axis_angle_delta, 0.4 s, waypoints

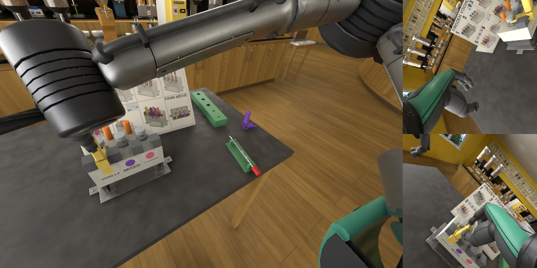R 424 78 208, 26 4 -97, 87 41 25, 6, tips 20 31 125, 16 57 126, 7 45 62, -10 43 56, -22 42 51. L 394 367 217, 10 24 -96, -95 32 -2, 38, tips 15 -20 124, 24 -73 125, 6 -73 126, -10 -40 66, -21 -39 59. Base. Head -22 33. Camera 150 -33 426, 68 -31 -66, -36 -93 6

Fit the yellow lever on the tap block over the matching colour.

right position: 1.0 0.2 -0.1; rotation: 0.64 -0.76 0.14 0.1; gripper: 0.0; thumb: 0.0 1.3 -0.4; index: 0.2 -1.1 -0.4; middle: 0.0 0.0 0.0; ring: 0.0 -0.1 0.0; little: 0.1 -0.1 0.1
left position: 0.0 0.0 0.0; thumb: 0.0 0.1 0.0; index: 0.0 0.0 0.0; middle: 0.0 0.0 0.0; ring: 0.0 0.0 0.0; little: 0.0 0.0 -0.1
